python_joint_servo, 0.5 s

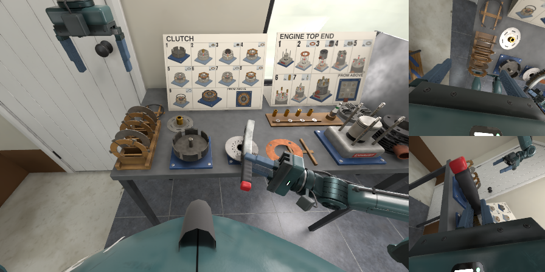R joints 37 76 -80 124 37 31 -65, 361 -128 76, 43 90 6, 14 -13 98, 17. L joints 124 34 -111 70 116 -98 33, 534 243 266, 0 0 -100, 0 -100 0, 110. Torso joints 325. Base. Camera 109 -2 434, 70 -2 -72, -3 -100 0
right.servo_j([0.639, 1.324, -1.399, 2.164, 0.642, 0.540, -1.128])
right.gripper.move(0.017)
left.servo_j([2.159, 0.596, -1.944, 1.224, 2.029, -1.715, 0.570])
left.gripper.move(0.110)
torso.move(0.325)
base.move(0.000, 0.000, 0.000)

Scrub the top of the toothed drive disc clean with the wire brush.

right.servo_j([0.705, 1.170, -1.393, 2.100, 0.678, 0.414, -1.097])
right.gripper.move(0.000)
left.servo_j([2.158, 0.593, -1.944, 1.220, 2.028, -1.716, 0.569])
